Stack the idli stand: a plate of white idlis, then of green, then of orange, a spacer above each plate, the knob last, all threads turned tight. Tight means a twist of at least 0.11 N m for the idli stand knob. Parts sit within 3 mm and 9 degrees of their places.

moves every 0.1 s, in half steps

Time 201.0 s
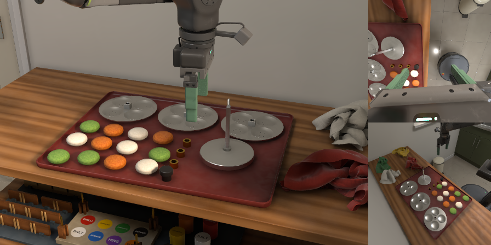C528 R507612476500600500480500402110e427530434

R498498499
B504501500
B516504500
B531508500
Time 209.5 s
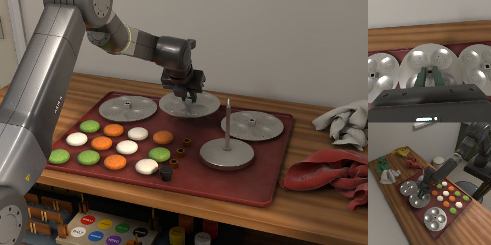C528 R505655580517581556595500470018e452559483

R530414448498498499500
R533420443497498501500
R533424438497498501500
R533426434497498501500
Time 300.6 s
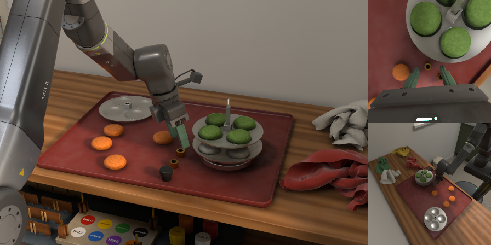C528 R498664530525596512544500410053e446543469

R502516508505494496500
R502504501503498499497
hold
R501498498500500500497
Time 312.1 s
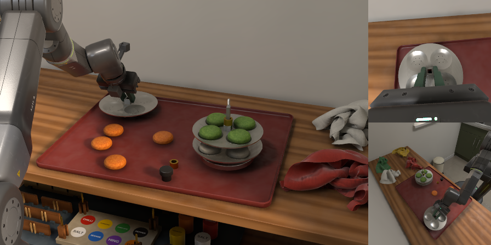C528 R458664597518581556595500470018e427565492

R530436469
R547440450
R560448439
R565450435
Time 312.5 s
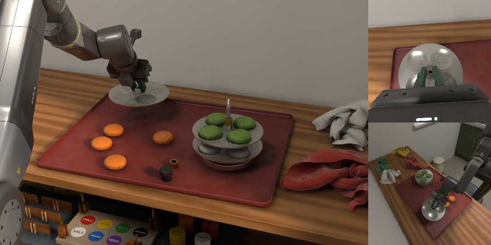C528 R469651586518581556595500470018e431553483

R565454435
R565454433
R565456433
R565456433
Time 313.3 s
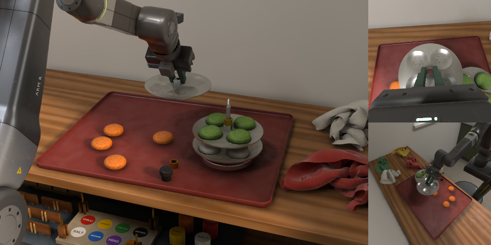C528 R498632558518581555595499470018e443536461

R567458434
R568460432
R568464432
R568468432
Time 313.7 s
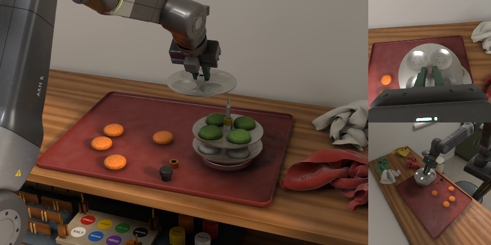C528 R514624543518581555595499470018e449531451

R570478433
R569488435502500501500
R555498448
R533510468
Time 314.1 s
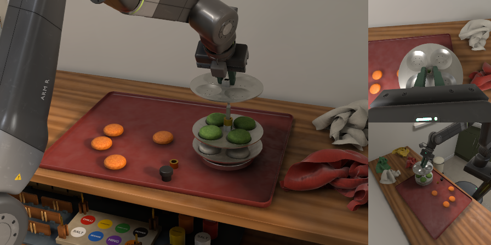C528 R527623531517581556595500470018e454530444

R513514484501502498500
R502508492
hold
hold
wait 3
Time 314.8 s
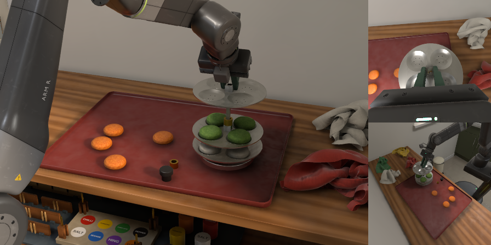C528 R528625530518581556595500469018e456530444

R496498500
hold
hold
hold
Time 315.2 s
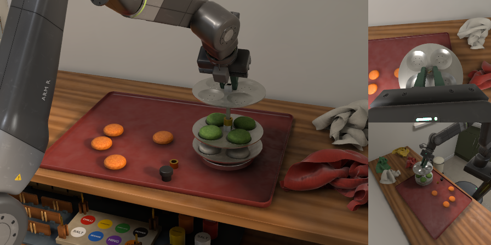C528 R528625530518581556595500469018e455530444

R499510497500498500500
R499524497497498501500
R501534498
R498538499
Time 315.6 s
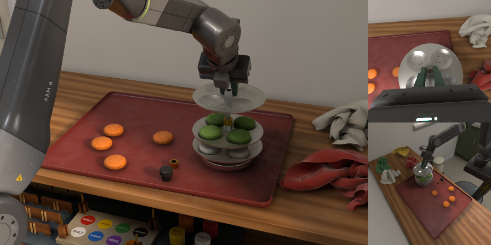C528 R528630530517582555595500470018e457532446

R499542497
R497544496
R499540497
R499528497
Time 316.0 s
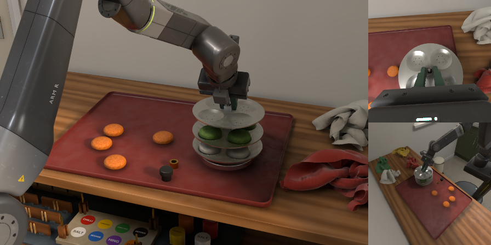C528 R528639530518581555595500470018e460535450

R498514499
hold
hold
R497498496500500500518
hold
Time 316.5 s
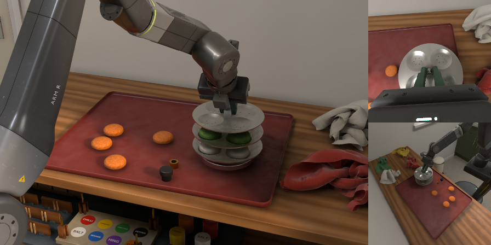C528 R528641530518581555595500470018e461535451

hold
hold
hold
R498498499
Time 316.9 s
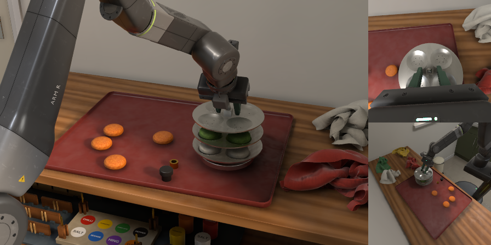C528 R528641530518581555595500470036e461535451

R498496499
R498486492500502500500
R495470484502506501506
R489456483502514501500
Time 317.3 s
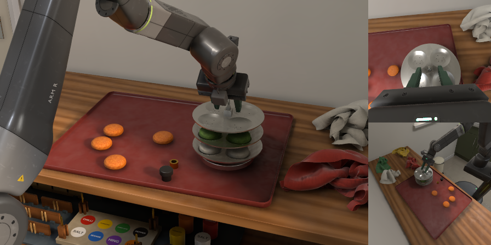C528 R527637528519581555594500467042e459533448

R482450483498520499517
R459466480493508501500
R436488479488490505508
R421506482483478507500
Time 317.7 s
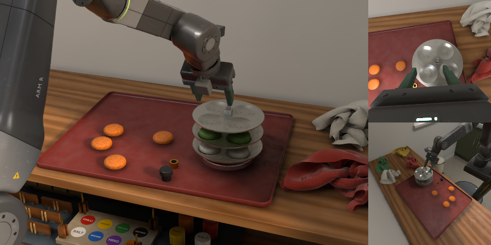C528 R517632524518585549594500466067e451528443

R414518488480472507505
R413526489481470506500
R414530490479470505505
R418532492480468503500
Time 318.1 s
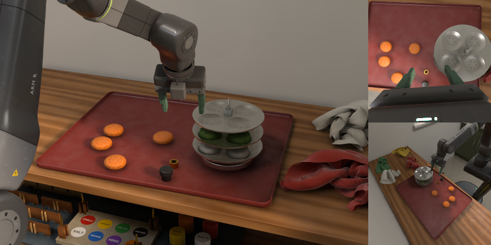C528 R498638522505592538599500488077e446527444

R420534493480468503504
R422536492479470500500
R424538493480470499504
R424540493480470499500
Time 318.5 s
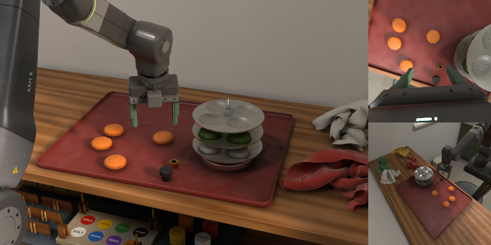C528 R480646521498597523599499512085e441528449

R427540493480470499503
R429542493481470497500
R429546493480470496500
R431550493480470494500
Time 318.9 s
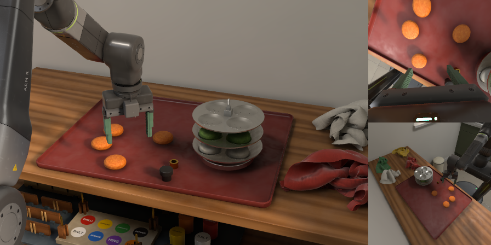C528 R464657520497600507594500535088e436531457

R438552494483474493500
R457544495488482496500
R478534495496490498503
R493518496500496500500
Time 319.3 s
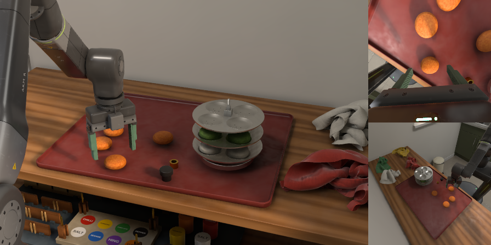C528 R456666519500600500589500546088e431536464

hold
hold
hold
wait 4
R503500499
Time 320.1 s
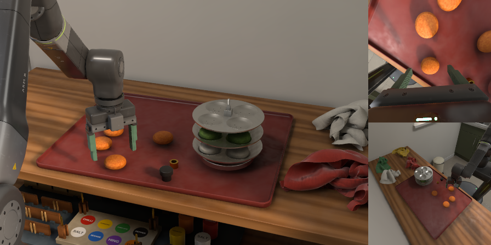C528 R456666519500600500589500546091e431536465

hold
hold
hold
R502512496
R502526496498500499469
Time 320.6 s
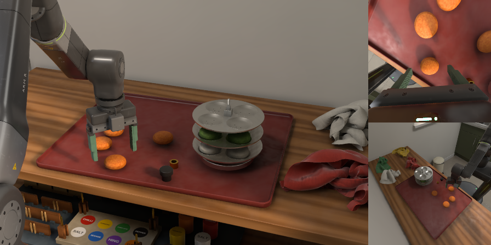C528 R456667519500600500589500546091e431537466

R501530498
R498526499
R499516497
hold
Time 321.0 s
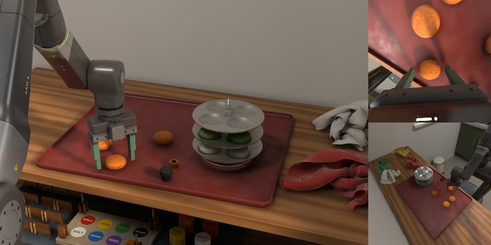C528 R456673519500600499589500546068e432540469

hold
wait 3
R501498498500500500497
hold
hold
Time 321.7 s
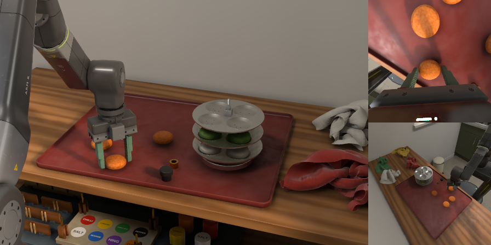C528 R456673519500600499589500546057e432540469

hold
R501500498502500501497
hold
R499500497500500500497
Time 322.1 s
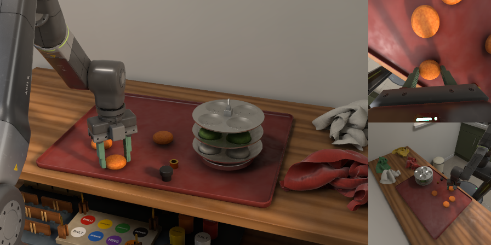C528 R456673519500600500589500546054e432540469

hold
R501490498
R501474498
R509454496
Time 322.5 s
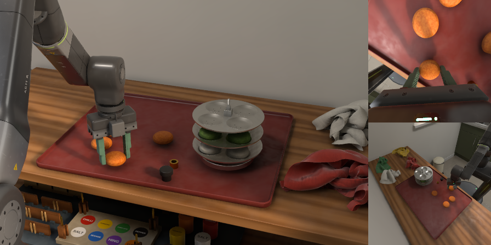C528 R457669519500600500589500546053e432538468

R523438494
R548432496
R571436495498500499500
R586442492
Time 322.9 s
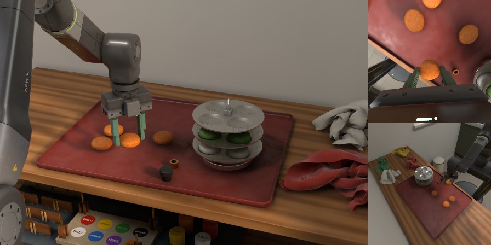C528 R469655518500600499589500546053e435533460

R591446492
R593448491498498499500
R593450491
R595454492
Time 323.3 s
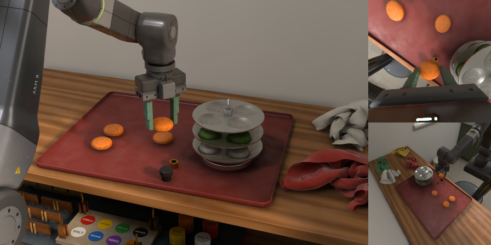C528 R489643517500600498588501547053e443532456

R597460493499500497500
R600468492
R600474492498500499500
R603482494
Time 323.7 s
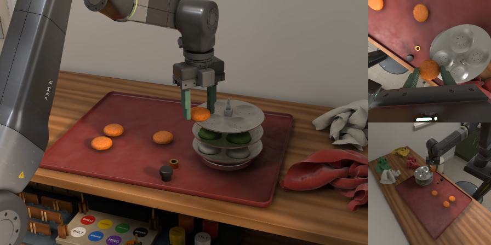C528 R512637515501600497588501547053e453536456

R605490495
R595500501
R581510510504500500500
R557522512506502501500
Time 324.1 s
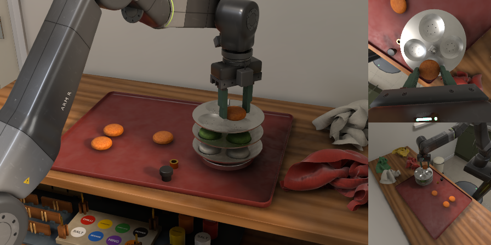C528 R532638517500600499589500546053e466544460

R526530507
R504524502
hold
R496500498
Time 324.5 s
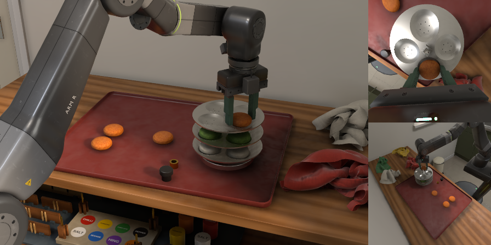C528 R534642517500600500589500546053e469547462

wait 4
R496498498
hold
hold
hold
R498500499
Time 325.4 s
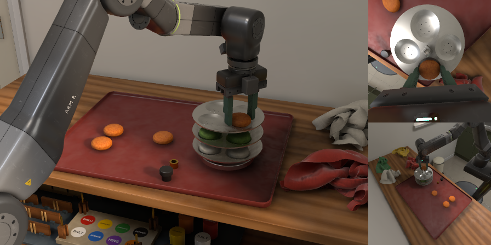C528 R533642518500600500589500546053e469547462

R498504499500500500510
hold
hold
hold
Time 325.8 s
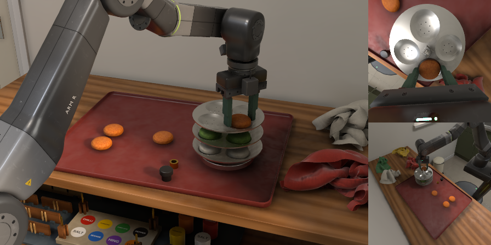C528 R533643518500600500589500546063e469548462

R498496499
R496482500
R493470505500498500508
R474468527500492500500
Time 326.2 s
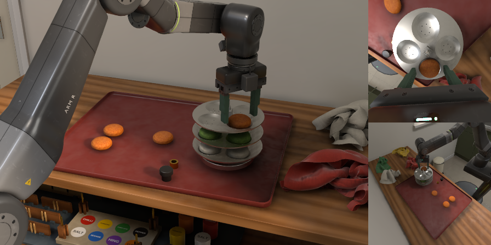C528 R533640518500600500589500546071e468547461

R451476553502488501510
R432484568504488502500
R423494568504488502505
R418502565504490502500
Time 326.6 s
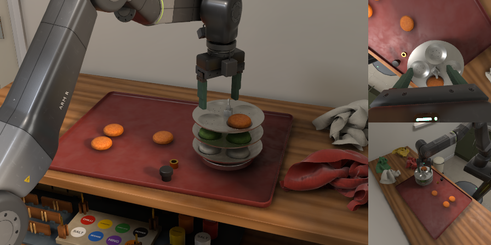C528 R519637532499600501584500554086e461547466

R413510560502492501504
R412524550
R416540543500502500504
R426560533500508500500
